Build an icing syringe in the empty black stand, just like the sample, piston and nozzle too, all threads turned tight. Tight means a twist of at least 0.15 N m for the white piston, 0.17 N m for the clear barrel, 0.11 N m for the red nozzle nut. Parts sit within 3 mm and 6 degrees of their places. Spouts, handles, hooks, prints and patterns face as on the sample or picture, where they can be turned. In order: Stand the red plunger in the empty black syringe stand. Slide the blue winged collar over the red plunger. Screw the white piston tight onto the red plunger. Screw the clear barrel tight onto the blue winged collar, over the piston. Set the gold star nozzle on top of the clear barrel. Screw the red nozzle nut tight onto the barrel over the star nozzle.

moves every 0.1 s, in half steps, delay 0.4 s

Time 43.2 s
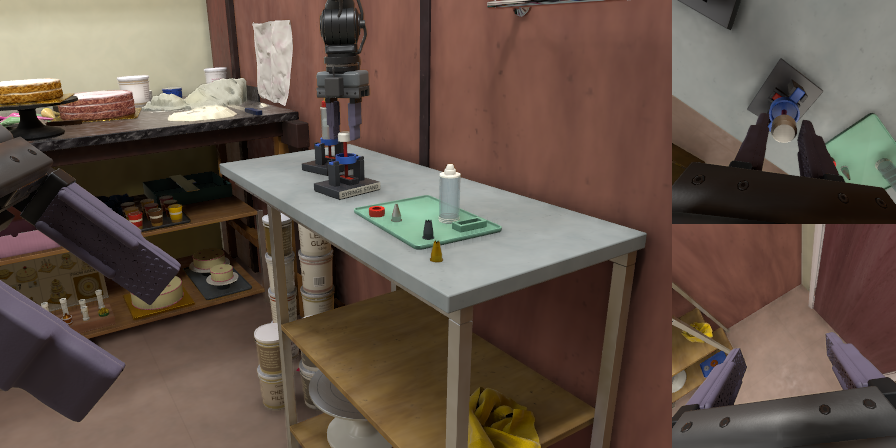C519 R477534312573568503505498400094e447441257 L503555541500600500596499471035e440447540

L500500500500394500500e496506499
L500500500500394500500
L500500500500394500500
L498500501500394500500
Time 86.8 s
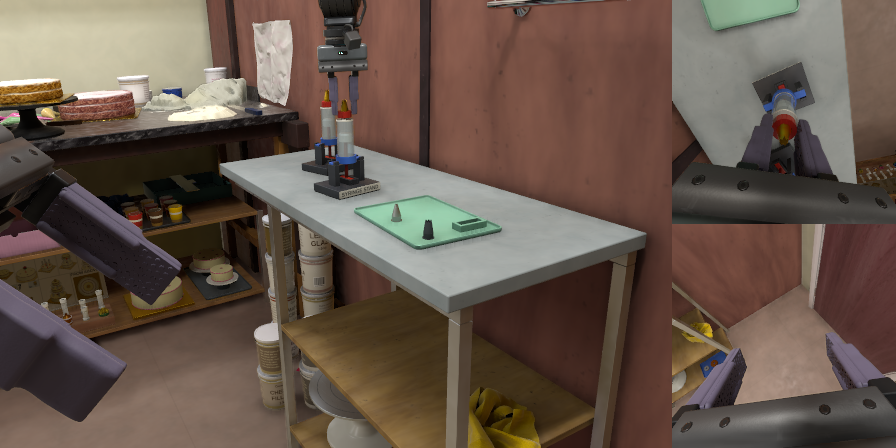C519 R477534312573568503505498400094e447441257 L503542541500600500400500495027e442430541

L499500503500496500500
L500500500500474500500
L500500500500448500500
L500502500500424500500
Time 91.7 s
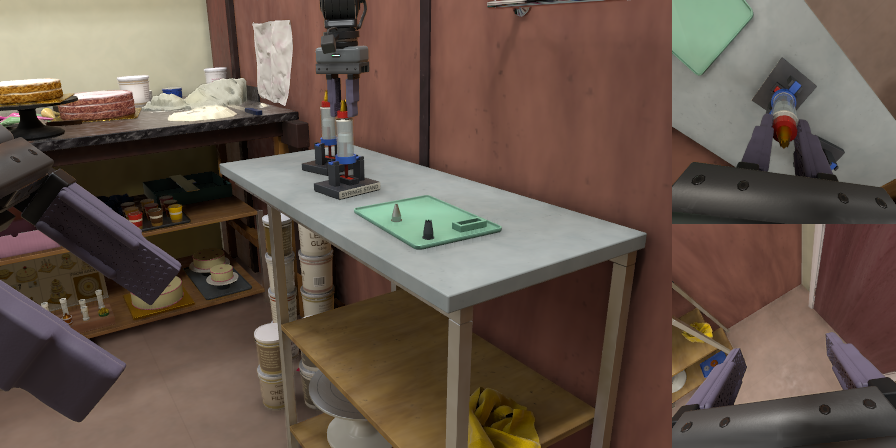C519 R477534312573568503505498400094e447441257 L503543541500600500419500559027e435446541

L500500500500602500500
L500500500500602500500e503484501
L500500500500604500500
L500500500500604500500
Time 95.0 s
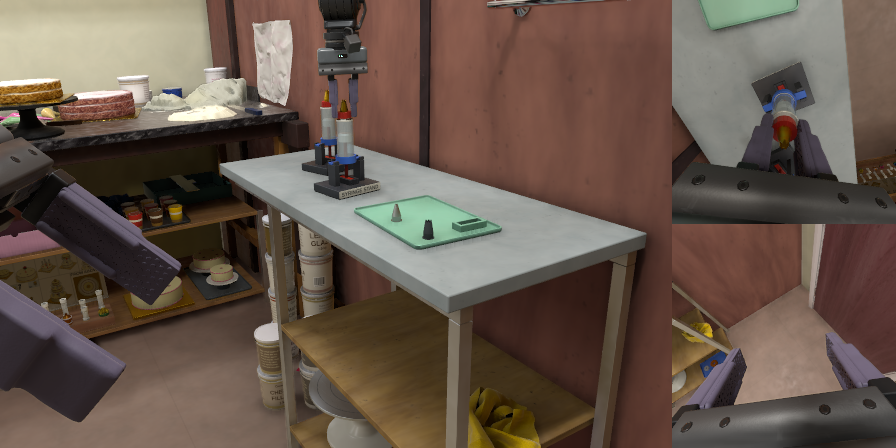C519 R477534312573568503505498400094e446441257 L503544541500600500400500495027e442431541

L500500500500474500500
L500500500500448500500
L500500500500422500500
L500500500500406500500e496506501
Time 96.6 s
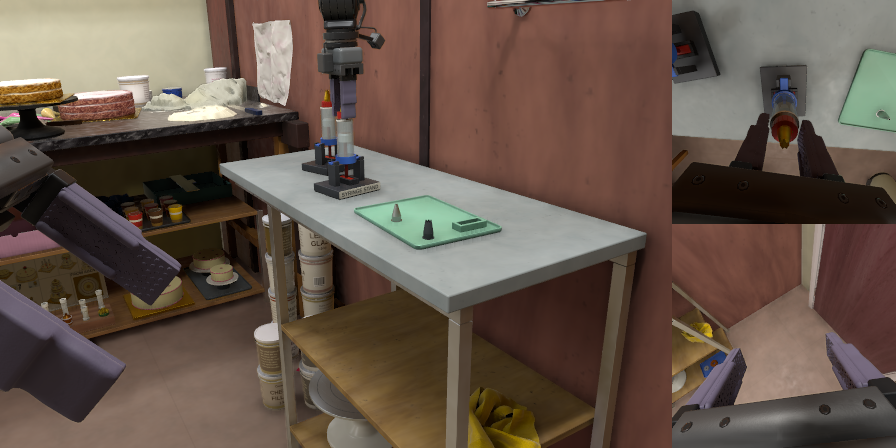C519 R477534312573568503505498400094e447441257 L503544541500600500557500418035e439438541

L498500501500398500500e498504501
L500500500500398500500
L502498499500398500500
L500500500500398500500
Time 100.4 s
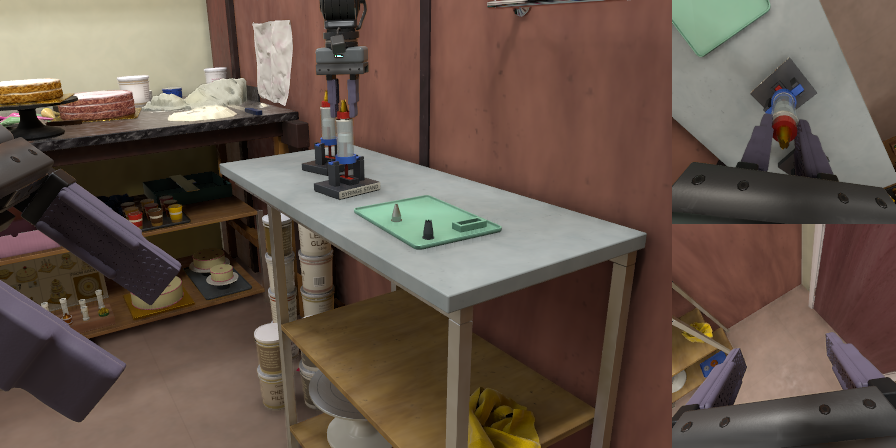C519 R477534312573568503505498400094e447441257 L503544541500600500404500528028e435447541

L500500500500602500500
L500500500500602500500e504490501
L500500500500602500500
L500502500500602500500
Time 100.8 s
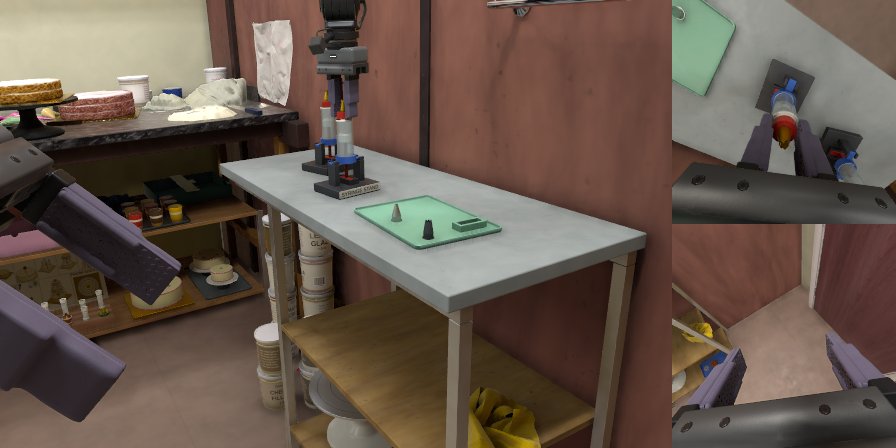C519 R477534312573568503505498400094e447441257 L503544541500600500440500580028e435446541

L500500500500604500500
L500500500500604500500e504488501
L500502500500602500500
L500502500500602500500
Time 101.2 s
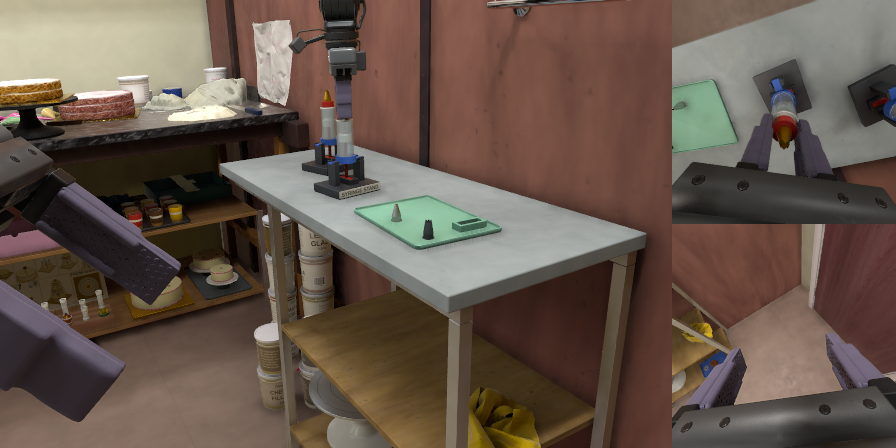C519 R477534312573568503505498400094e446441257 L503544541500600500513500599028e436444541

L500500500502602499500
L500502500502604499500e504488501
L500502500500604500500
L500500500500602500500
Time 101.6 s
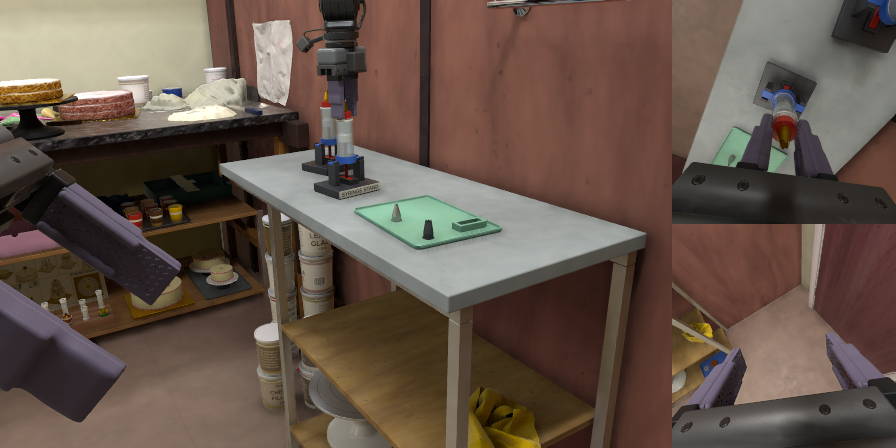C519 R477534312573568503505498400094e447441257 L503544541500600499580500561028e437442542

L499502498500602500500
L500502500500602500500
L500502500500602500500e510484499
L500502500500602500500
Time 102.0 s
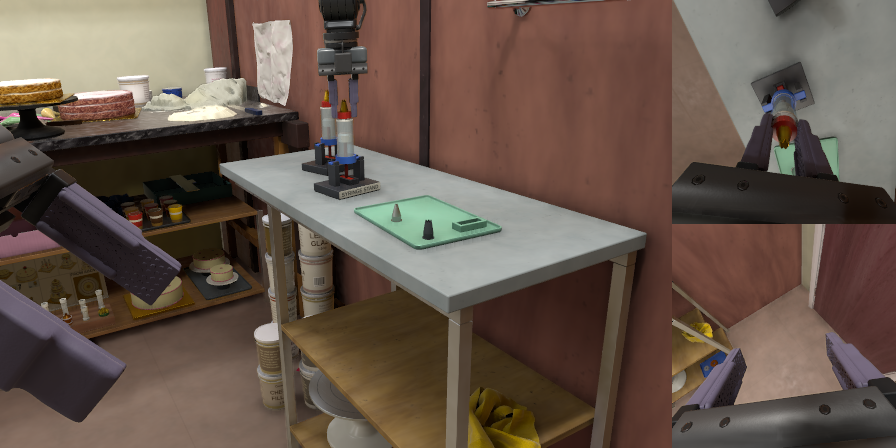C519 R477534312573568503505498400094e447441257 L503544541500600500599500486028e438440542

L500502500500604500500
L500502500500604500500
L500502500502602499500
L500502500502602499500
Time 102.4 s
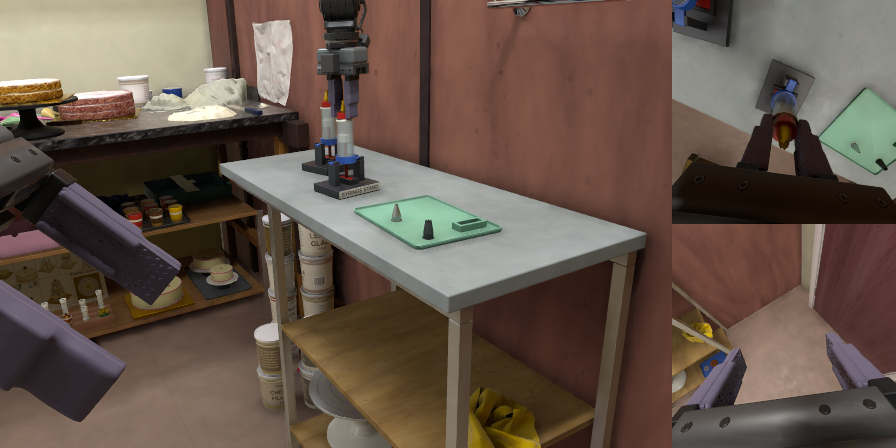C519 R477534312573568503505498400094e446441257 L503544541500600500561500420028e439437541

L500502500500602500500
L500502500500602500500e506488498
L500502500500602500500
L500502500500602500500
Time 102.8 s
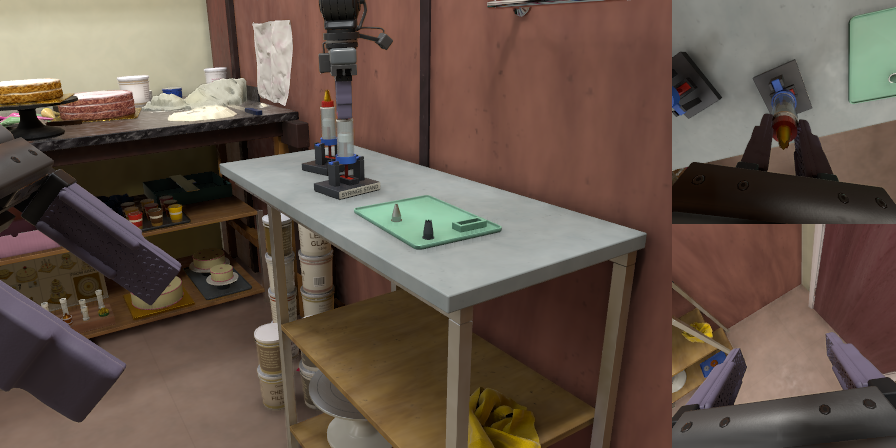C519 R477534312573568503505498400094e446441257 L503544541500600500486500401028e440436541

L500502500500600500500e509484497
L499502498500586500500
L499502498500566500500
L499502498500536500500
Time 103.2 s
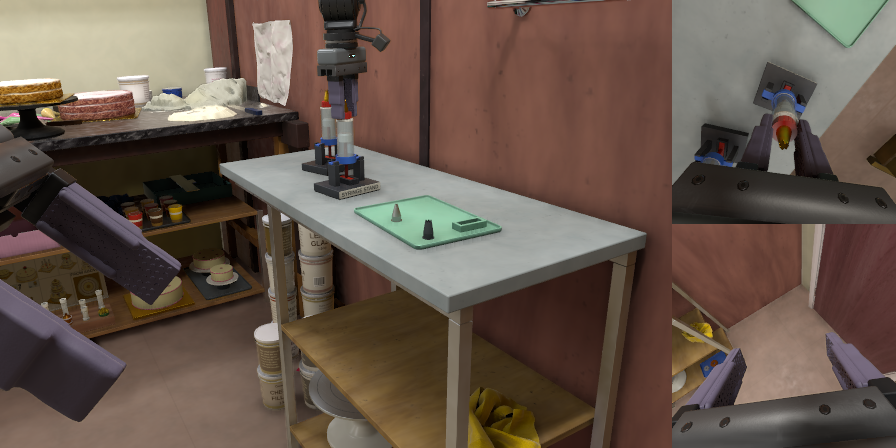C519 R477534312573568503505498400094e446441257 L503544541500600500420500439028e441433541

L500502500500512500500
hold
hold
L498502501500498500510
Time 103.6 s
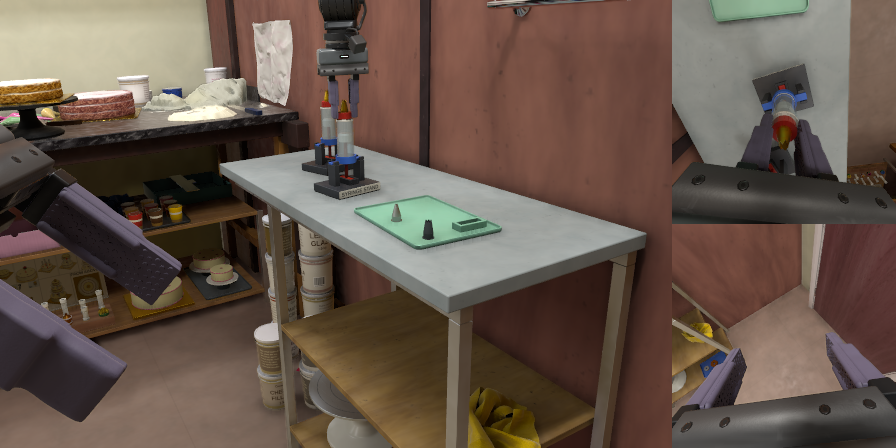C519 R477534312573568503505498400094e446441257 L503544541500600500400500493028e442431540

L498502501500498500507
hold
L499502498500500500500
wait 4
L501498502500486500500
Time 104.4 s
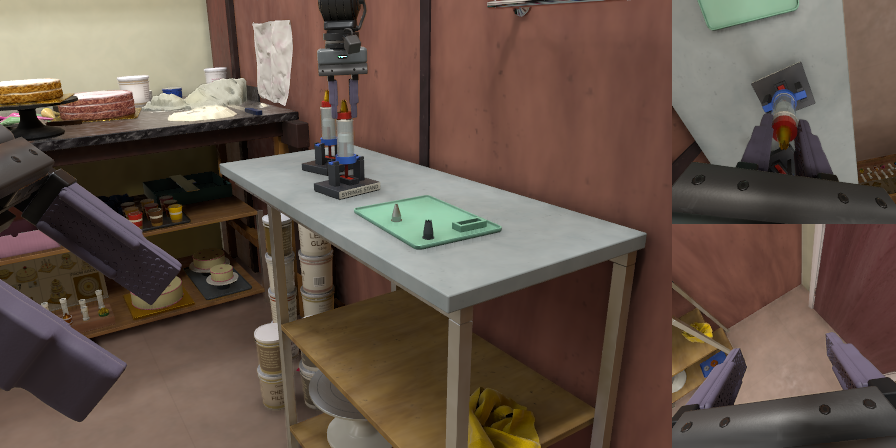C519 R477534312573568503505498400094e446441257 L503544541500600500400500495028e442431540

L501498502500460500500
L500500500500434500500
L499500498500412500500
L500500500500402500500
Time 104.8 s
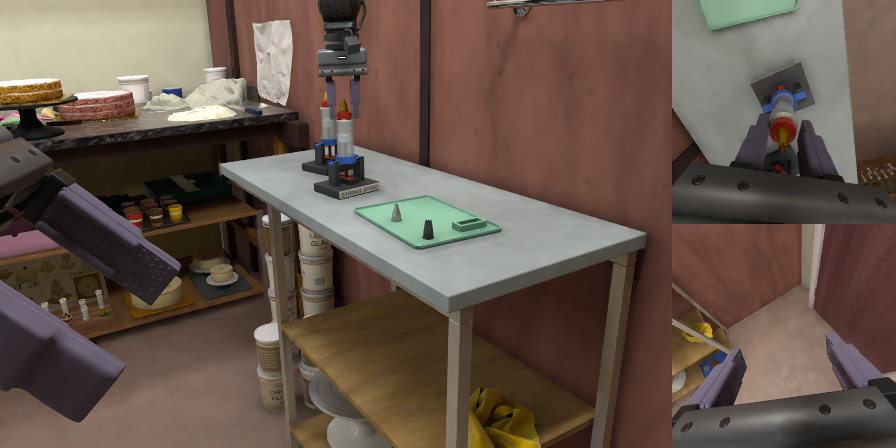C519 R477534312573568503505498400094e446441257 L503544541500600500400500491035e442431540

L500500500500398500500
L500500500500398500500e496508501
L500500500500398500500
L502498499500398500500
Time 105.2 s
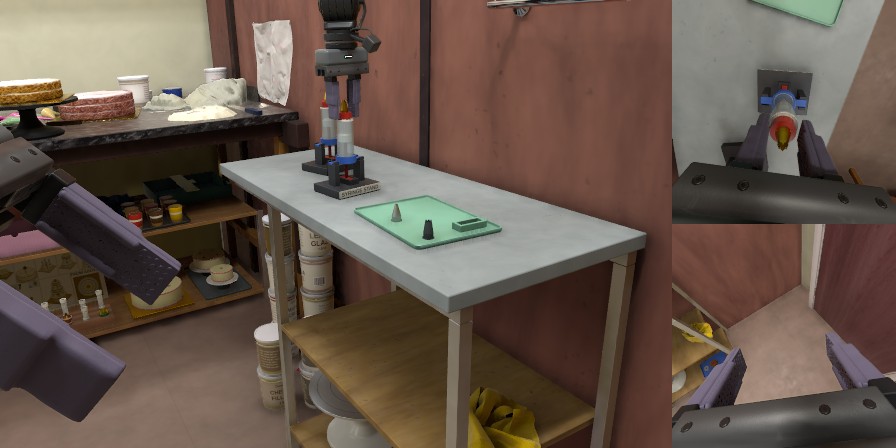C519 R477534312573568503505498400094e446441257 L503544541500600500424500435035e441434541

L500500500500396500500
L500500500500396500500
L500500500500398500500
L501500502500398500500e500502500
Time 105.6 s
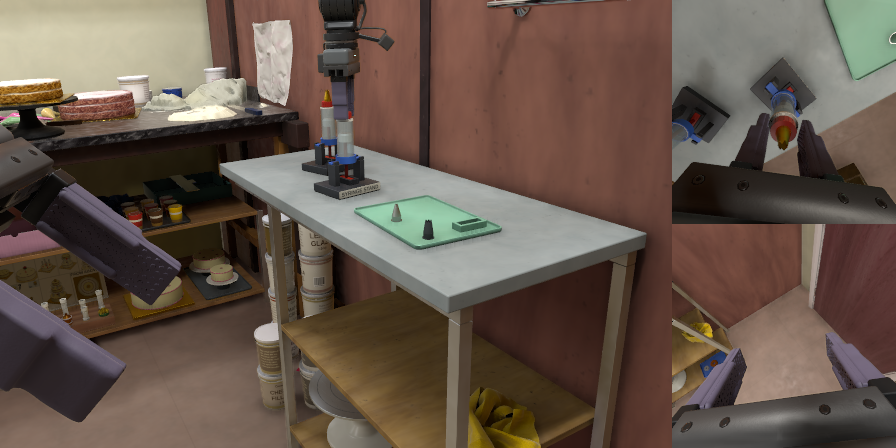C519 R477534312573568503505498400094e447441257 L503544541500600500492500400035e440436541

L500500500500398500500
L502500499500398500500
L498502501500398500500
L498500501500398500500
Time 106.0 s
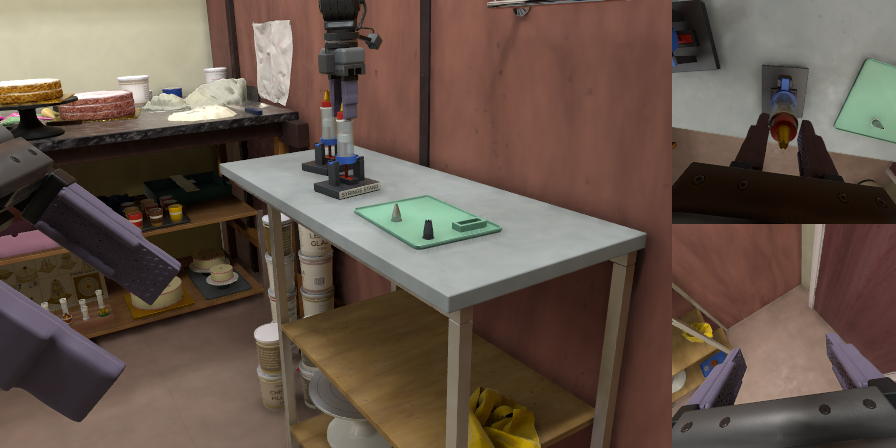C519 R477534312573568503505498400094e447441257 L502544541500600500565500424035e439438541

L500500500500398500500
L502500499500396500500
L500500500500396500500
L498500501500398500500e498504501
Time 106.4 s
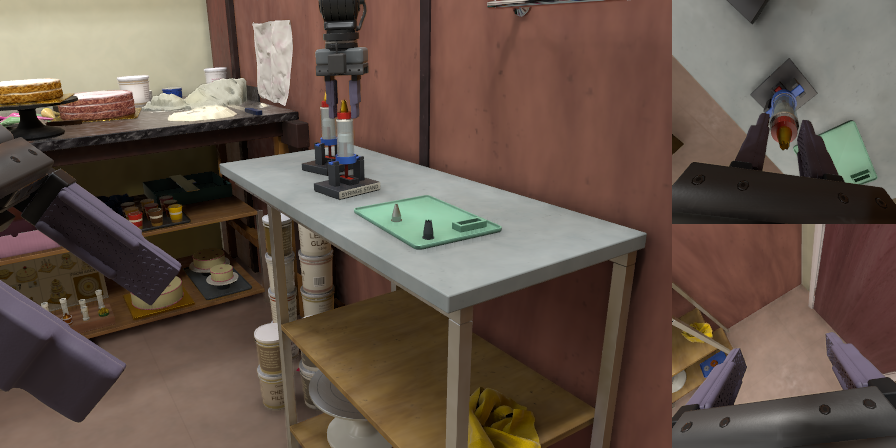C519 R477534312573568503505498400094e447441257 L502544541500600500600500492035e437440542

L500500500500398500500
L502500499500398500500
L499500498498398501500
L500500500500398500500
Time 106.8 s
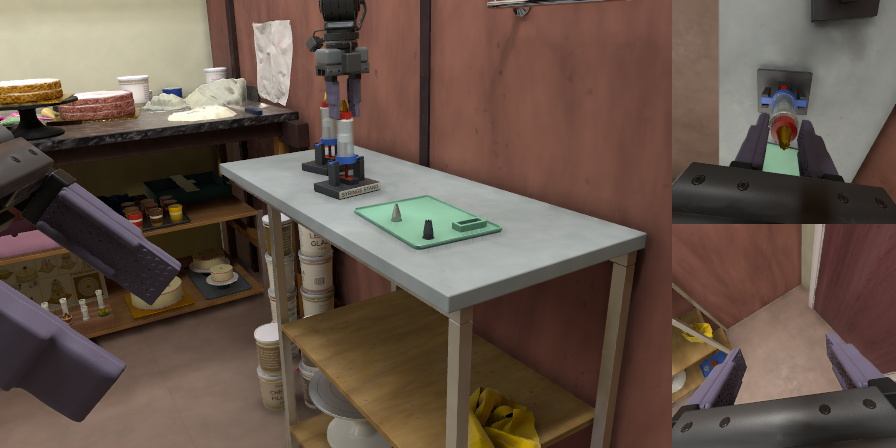C519 R477534312573568503505498400094e447441257 L502544541500600500576500565035e437442542

L501500502500396500500
L500500500500396500500e496504499
L500500500500398500500
L500500500500398500500
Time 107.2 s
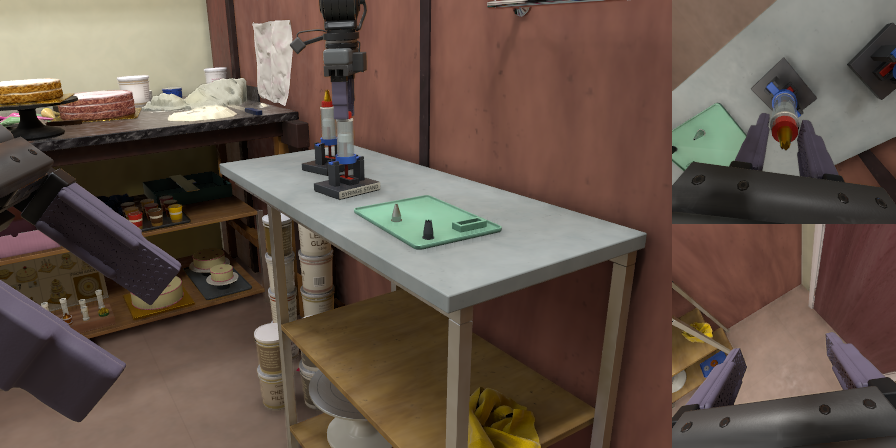C519 R477534312573568503505498400094e447441257 L503544541500600500508500600035e436445541

L500500500500398500500
L500500500500408500500
L500500500500424500500e500500500
L500500500500448500500
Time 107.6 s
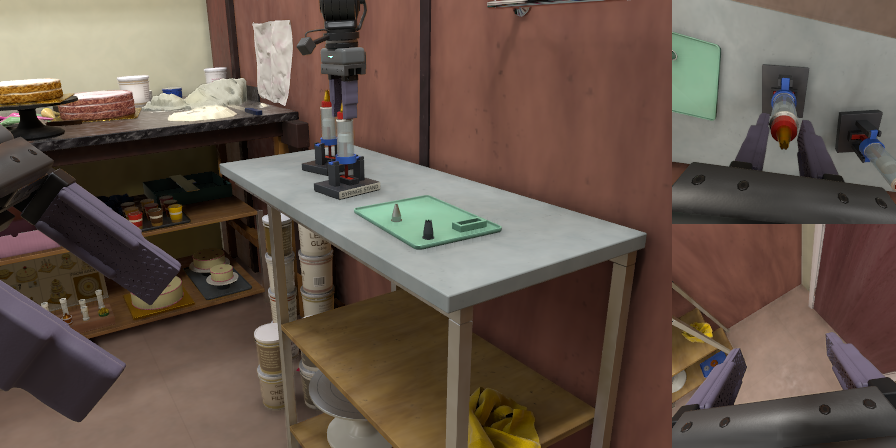C519 R477534312573568503505498400094e447441257 L503544541500600500435500576035e435447541

L500500500
L497500499500496500500
hold
L500500500500500500492
